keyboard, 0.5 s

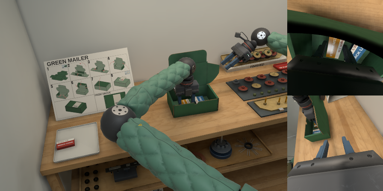R 360 631 1191, -79 60 -10, -13 0 99, 44. L 141 759 1050, 0 100 0, 99 0 14, 53. Base. Camera 777, -5 55 84, 100 10 0

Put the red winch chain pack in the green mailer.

L> a2 s1
